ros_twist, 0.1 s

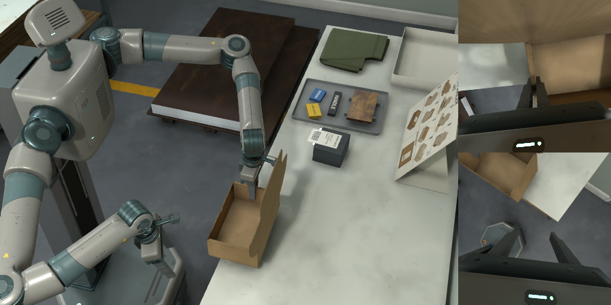R 457 -331 981, 17 20 -97, 35 -93 -13, 84. L 613 60 864, -1 1 -100, -7 -100 0, 9. Base. Camera 897 -1121 2290, -21 68 -71, 97 26 -4

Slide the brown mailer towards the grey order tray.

right_twist: {linear: {x: -0.003, y: -0.006, z: -0.001}, angular: {x: 0.00, y: 0.00, z: 0.00}}
right_gripper: {position: 0.084}
left_twist: {linear: {x: -0.004, y: -0.006, z: 0.003}, angular: {x: 0.00, y: 0.00, z: 0.00}}
left_gripper: {position: 0.006}
cmd_vel: {linear: {x: 0.013, y: 0.026}, angular: {z: -0.02}}
